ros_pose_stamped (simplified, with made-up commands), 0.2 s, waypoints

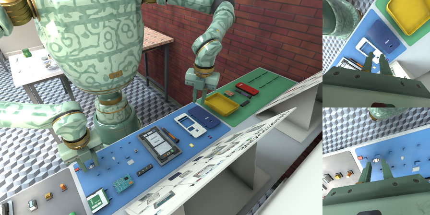R 386 -233 22, 1 0 -100, 3 100 0, 28. L 434 204 113, 1 0 -100, 87 50 1, 20. Base. Camera 793 -236 542, -62 45 -64, 59 80 -1
right_pose: {position: {x: 0.3862, y: -0.2329, z: 0.0218}, orientation: {x: 0.016, y: 1.000, z: -0.001, w: 0.003}}
right_gripper: {position: 0.0281}
left_pose: {position: {x: 0.4339, y: 0.2038, z: 0.1125}, orientation: {x: 0.501, y: 0.866, z: 0.002, w: 0.003}}
left_gripper: {position: 0.0198}
base: {forward: 0.0000, left: 0.0000, turn_left: 0.000}

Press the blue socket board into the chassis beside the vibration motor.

right_pose: {position: {x: 0.3854, y: -0.2325, z: 0.0173}, orientation: {x: 0.013, y: 1.000, z: -0.003, w: 0.003}}
left_pose: {position: {x: 0.4340, y: 0.2038, z: 0.1125}, orientation: {x: 0.501, y: 0.866, z: 0.002, w: 0.003}}
base: {forward: 0.0002, left: 0.0000, turn_left: 0.000}
